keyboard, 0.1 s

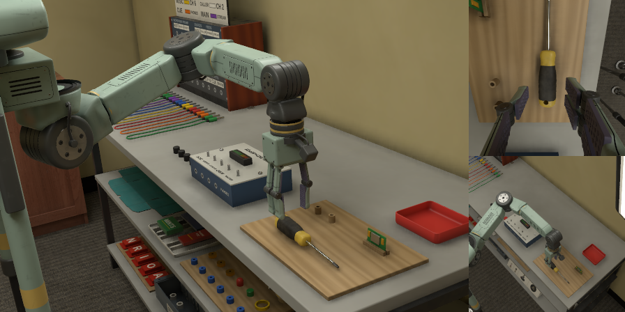R 70 495 1069, -1 100 0, -89 -1 -45, 52. Base. Camera 576, -3 34 94, 100 8 0

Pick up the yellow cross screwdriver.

-
